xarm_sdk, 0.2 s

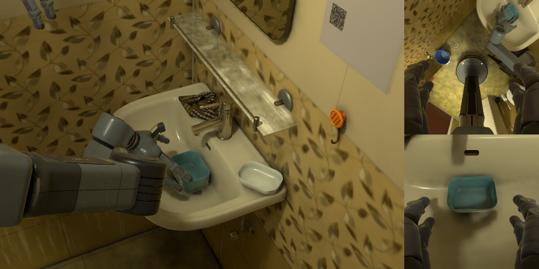R 744 -253 826, 46 -45 -76, -70 -71 0, 151, tips 23 -87 176, 22 87 176, -22 87 176, -22 -87 176. L 534 17 1397, 0 0 -100, 0 -100 0, 151, tips 22 88 176, 22 -88 176, -22 -88 176, -22 88 176. Camera -205 -673 1905, 70 24 -68, 34 -94 2
right.set_servo_cartesian([744.3, -253.0, 826.2, 179.8, -40.1, -44.3])
right.set_gripper_position(850)
right.move_thumb(22.5, -87.3, 176.0)
right.move_index(22.1, 87.0, 176.1)
right.move_middle(-22.1, 87.3, 175.7)
right.move_ring(-22.1, -86.9, 176.4)
left.set_servo_cartesian([534.1, 17.3, 1397.2, -180.0, 0.0, 0.0])
left.set_gripper_position(850)
left.move_thumb(22.1, 87.6, 175.9)
left.move_index(22.1, -87.6, 175.9)
left.move_middle(-22.1, -87.6, 175.9)
left.move_ring(-22.1, 87.7, 175.9)

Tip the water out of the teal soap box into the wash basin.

right.set_servo_cartesian([749.1, -256.9, 819.9, 179.8, -40.1, -44.3])
right.set_gripper_position(820)
right.move_thumb(22.5, -82.3, 176.0)
right.move_index(22.1, 82.0, 176.1)
right.move_middle(-22.1, 82.3, 175.7)
right.move_ring(-22.1, -82.9, 176.4)
left.set_servo_cartesian([534.4, 17.5, 1397.0, -180.0, 0.0, 0.0])
